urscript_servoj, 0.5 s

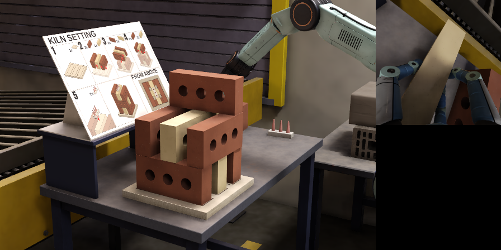R joints 10 50 70 55 18 21, 746 -79 87, 64 13 -76, 20 -98 0, 38, tips 0 -43 147, 9 17 141, -12 16 141. Torso joints 198. Base. Camera -408 1524 633, 57 -77 -29, -80 -60 0
servoj([0.1768, 0.8739, 1.2217, 0.9629, 0.3220, 0.3634])
rq_move(186)
set_thumb([0.000, -0.043, 0.147])
set_index([0.009, 0.017, 0.141])
set_middle([-0.012, 0.016, 0.141])
set_torso([0.198])
set_base([0.000, 0.000, 0.0000])

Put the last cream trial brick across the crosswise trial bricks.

servoj([0.1377, 0.6005, 1.4597, 0.8663, 0.3192, 0.4827])
rq_move(214)
set_thumb([0.000, -0.002, 0.130])
set_index([-0.007, -0.004, 0.126])
set_middle([0.008, -0.004, 0.125])
set_base([0.000, 0.000, 0.0002])
